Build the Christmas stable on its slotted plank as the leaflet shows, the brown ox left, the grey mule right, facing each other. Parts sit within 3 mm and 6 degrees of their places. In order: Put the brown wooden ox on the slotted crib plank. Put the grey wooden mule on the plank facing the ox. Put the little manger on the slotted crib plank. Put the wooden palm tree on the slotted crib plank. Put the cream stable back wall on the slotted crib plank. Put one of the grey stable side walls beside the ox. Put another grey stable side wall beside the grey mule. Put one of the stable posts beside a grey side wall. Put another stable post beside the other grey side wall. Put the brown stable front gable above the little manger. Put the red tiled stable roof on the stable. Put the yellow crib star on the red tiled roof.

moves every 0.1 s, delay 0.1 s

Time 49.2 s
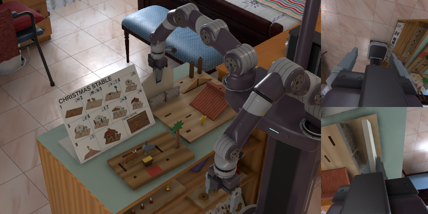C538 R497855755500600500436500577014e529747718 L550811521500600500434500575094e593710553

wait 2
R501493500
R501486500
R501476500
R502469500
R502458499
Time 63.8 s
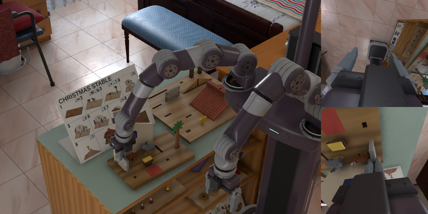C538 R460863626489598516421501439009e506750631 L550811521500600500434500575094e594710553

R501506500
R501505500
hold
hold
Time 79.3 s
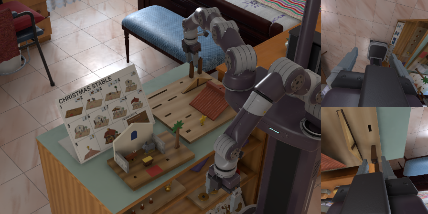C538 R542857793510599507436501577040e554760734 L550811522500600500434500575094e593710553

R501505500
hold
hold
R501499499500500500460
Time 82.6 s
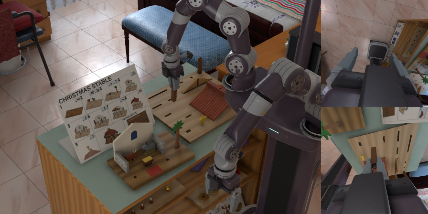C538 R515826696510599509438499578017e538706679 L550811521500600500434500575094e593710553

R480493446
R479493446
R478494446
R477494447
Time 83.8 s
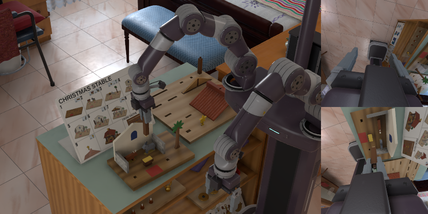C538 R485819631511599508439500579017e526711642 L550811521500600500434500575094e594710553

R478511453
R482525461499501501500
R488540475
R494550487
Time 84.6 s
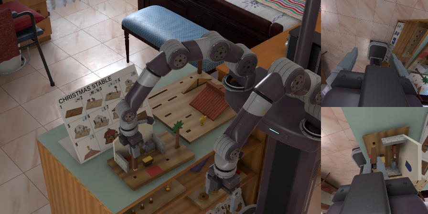C538 R475846610511599508440500580017e513737627 L550811521500600500434500575094e594710553

R501512500
R501504500
hold
hold
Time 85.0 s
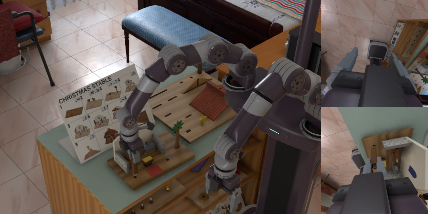C538 R475851610510599507440500580017e512743626 L550811521500600500434500575094e594710553

R501502501
R501505502
R501506502
R501505502
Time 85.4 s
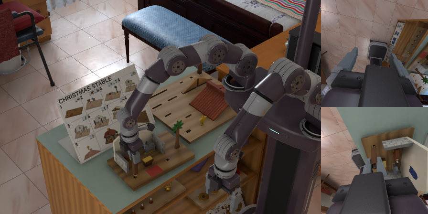C538 R475853611511599508440500580017e512744626 L550811521500600500434500575094e594710553

R501505501
R501506500
R501506500
R501507500500499499500
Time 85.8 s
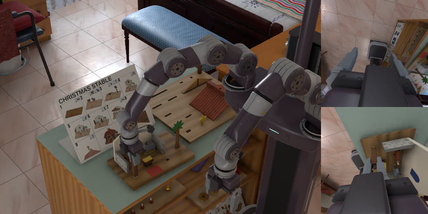C538 R475856611510599507440500580017e511746626 L550811521500600500434500575094e594710553

R501506501
R501505501
R502502501
hold
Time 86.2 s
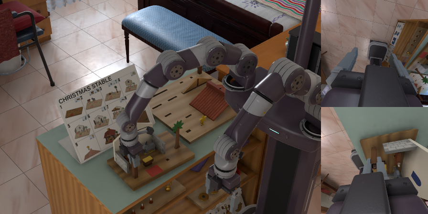C538 R475858611511599507439501580017e510748626 L550811521500600500434500575094e594710553

hold
hold
R501502501500500500515
hold
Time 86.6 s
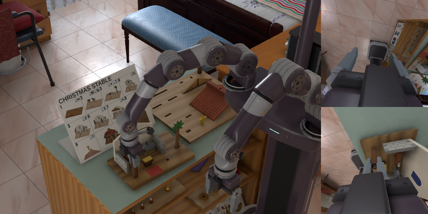C538 R475858611511599507439501580017e511748626 L550811521500600500434500575094e594710553

hold
R501499500
R502495500
R502488500
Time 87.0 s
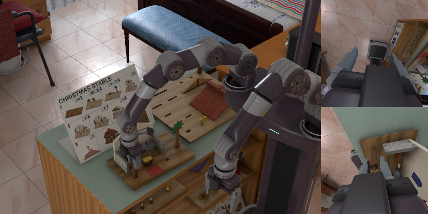C538 R475859611511599507439501580032e510749626 L550811521500600500434500575094e594710553

R501476500
R501465501
R503457506
R508453514
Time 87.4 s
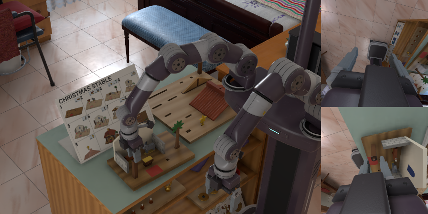C538 R475848611510599507439501579032e512741627 L550811521500600500434500575094e594710553

R512459526
R517473540
R520487549501500498508
R522496553
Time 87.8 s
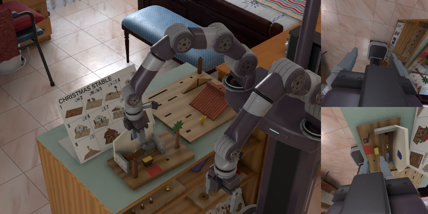C538 R480834624510599507439501579032e517725634 L550811521500600500434500575094e594710553

R523501553
R523503553502500499500
R523503554
R523503554502499499500
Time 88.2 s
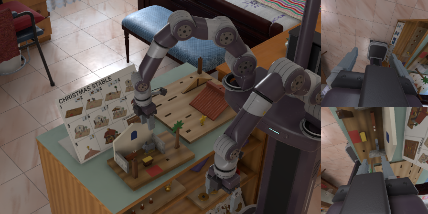C538 R489834646512599508439501579040e520719646 L550811521500600500434500575094e594710553

R523503554502499498500
R523503553
R523503553
R523503554502499499500
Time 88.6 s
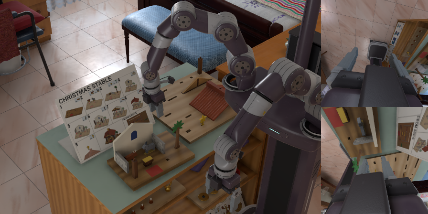C538 R498836667513599508439502579040e522717659 L550811521500600500434500575094e594710553

R524503554
R523503553502500499500
R523503553502500499500
R523503554
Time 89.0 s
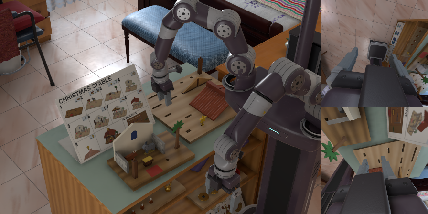C538 R507838689514599509438502579040e525716674 L550811521500600500434500575094e594710553

R523502554502499499500
R523502553
R523502553503500499500
R523502553503500499500
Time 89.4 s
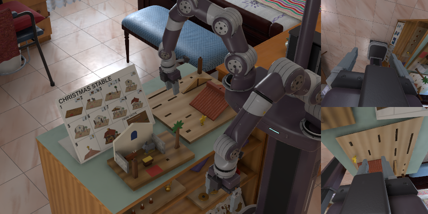C538 R516839711515598510438502578040e530718688 L550811521500600500434500575094e593710553

R523502554
R524503554502499498500
R524503554
R523502553
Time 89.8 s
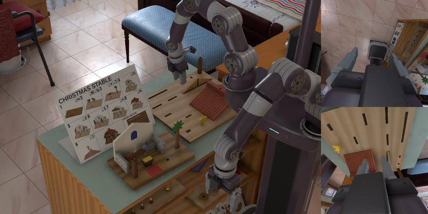C538 R525841733516598511437501578040e536721702 L550811521500600500434500575094e593710553

R523502553502500499500
R523502553
R523502554502499499500
R524503554502499499500
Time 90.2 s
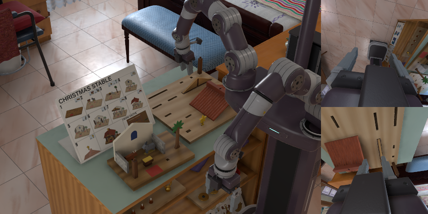C538 R534842755517598512437501578040e543726714 L550811521500600500434500575094e593710553

R524503553
R523502553502500499500
R523502553
R523503553502500499500
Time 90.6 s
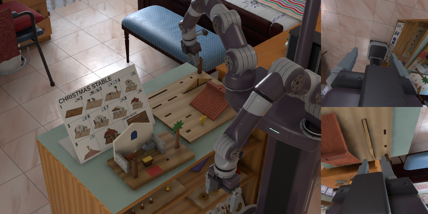C538 R543843777518597513436501577040e550735724 L550811521500600500434500575094e593710553

R523504551
R521505548502499499500
R518507539
R512509525
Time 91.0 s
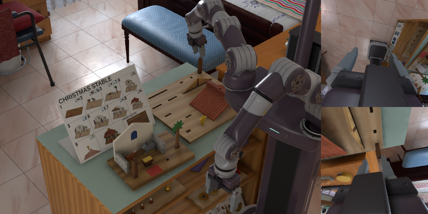C538 R552846798519597514436501577040e556749733 L550811522500600500434500575094e593710553

R507508513
hold
R501500501
hold
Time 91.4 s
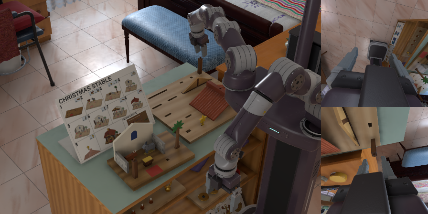C538 R554848803519597515436501577040e558759735 L550811522500600500434500575094e594710553

R501499500
R501503500
R500509500
R500516499
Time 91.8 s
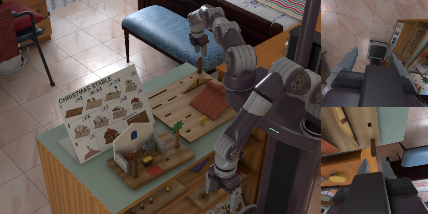C538 R554849803519597515436501577040e558760735 L550811522500600500434500575094e593710553

R500522499500500501500
R501521499
R501515500
R501508500501500500500
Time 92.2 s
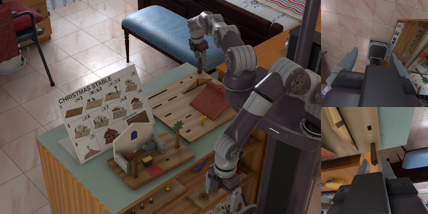C538 R554858803518597515436501577040e558768735 L550811522500600500434500575094e593710553

hold
R500500499
hold
R501499499500500500460
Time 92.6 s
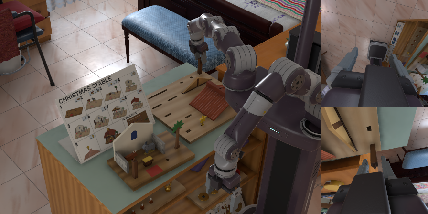C538 R554860803519597515436500577040e558770735 L550811521500600500434500575094e594710553

hold
hold
hold
hold
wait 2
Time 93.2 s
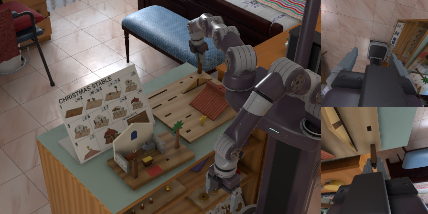C538 R554860803519597515436500577017e558770735 L550811522500600500434500575094e593710553

hold
R500498498
hold
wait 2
R501493499
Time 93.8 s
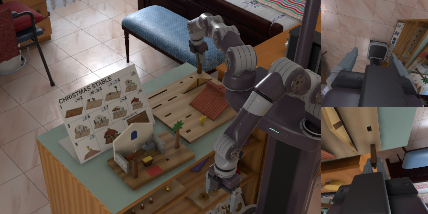C538 R554859803519597515436500577017e558770735 L550811522500600500434500575094e593710553

R501486499
R500477497
R500470492
R498465479
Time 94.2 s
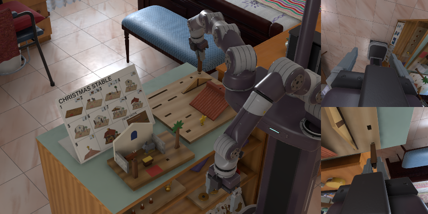C538 R554855803519597516436500577017e558764735 L550811522500600499434500575094e593710553

R496464464
R495470452499501500500
R494479446
R494484443
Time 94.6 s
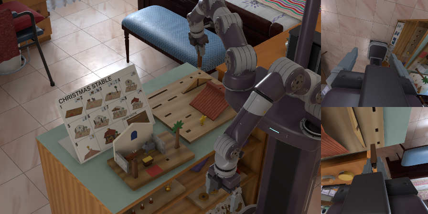C538 R552841790518597517436499577017e557740730 L550811522500600499434500575094e594710553

R493486443
R493487443499501500500
R494487443
R494486443
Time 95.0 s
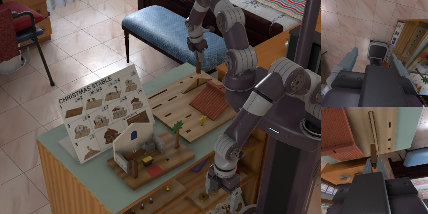C538 R549835767519597517437499577017e554724718 L550811522500600499434500575094e593710553

R493486443
R491487443
R491487444
R490487444498501500500
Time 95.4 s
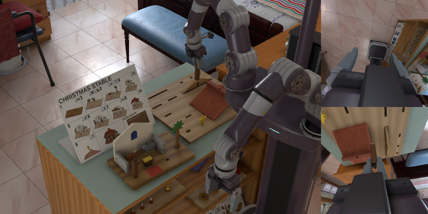C538 R545829743519597517437499578017e552713704 L550811521500600500434500575094e593710553

R489487444
R488487444
R487487444
R486487445499501500500
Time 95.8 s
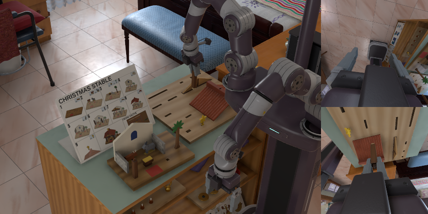C538 R540824721519597516438499578017e550705689 L550811521500600499434500575094e593710553

R486487445
R484487445
R483487446
R483487446
